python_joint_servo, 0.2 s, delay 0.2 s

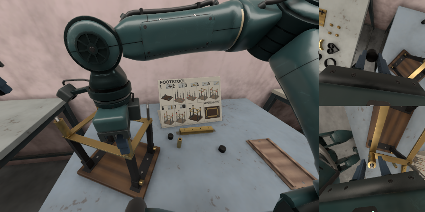R joints 126 10 -93 106 124 -84 3, 302 37 279, 0 0 -100, 100 0 0, 36. L joints 112 61 -80 83 81 -105 18, 513 433 357, 34 16 -93, 2 -99 -16, 31. Torso joints 275. Base. Head -10 34. Camera 117 -15 502, 82 -14 -56, -17 -98 0
right.servo_j([2.191, 0.172, -1.630, 1.854, 2.172, -1.463, 0.059])
right.gripper.move(0.036)
left.servo_j([1.960, 1.072, -1.396, 1.454, 1.415, -1.838, 0.317])
left.gripper.move(0.031)
torso.move(0.275)
base.move(0.000, 0.000, 0.000)
head.move(-0.175, 0.594)

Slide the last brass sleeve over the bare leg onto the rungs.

right.servo_j([2.216, 0.187, -1.591, 1.814, 2.208, -1.525, 0.033])
right.gripper.move(0.044)
left.gripper.move(0.001)
head.move(-0.173, 0.595)
